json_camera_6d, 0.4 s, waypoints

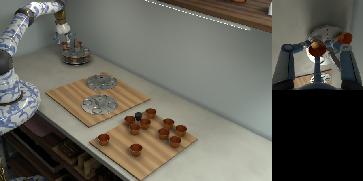R -444 -294 2066, 3 78 62, 100 -7 4, 43, tips 0 -30 146, 26 14 146, -25 14 146. Base. Camera 917, 4 -86 -50
{"arm": {"position": [-0.444, -0.294, 2.066], "rotation": [-0.071, -0.618, 0.783, 0.997, -0.066, 0.039], "gripper": 0.043, "thumb": [0.000, -0.030, 0.146], "index": [0.026, 0.014, 0.146], "middle": [-0.025, 0.014, 0.146]}, "base": [0.000, 0.000, 0.000]}

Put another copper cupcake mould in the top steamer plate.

{"arm": {"position": [-0.444, -0.283, 2.074], "rotation": [-0.071, -0.615, 0.786, 0.997, -0.060, 0.043], "gripper": 0.028, "thumb": [0.000, -0.022, 0.143], "index": [0.015, 0.009, 0.142], "middle": [-0.013, 0.008, 0.141]}, "base": [0.000, 0.000, 0.000]}
